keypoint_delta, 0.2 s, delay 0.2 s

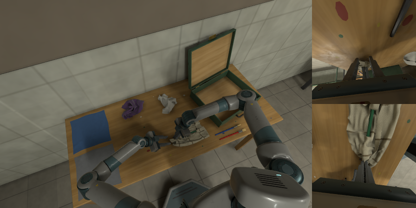R 97 1120 436, -25 96 -9, 36 0 -93, 3. L 36 1141 418, 70 66 27, -34 -3 94, 41. Base. Camera 1168, -3 84 54, 100 4 0

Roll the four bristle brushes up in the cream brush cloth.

R544457517487497499490497490 L500500500 B500500500
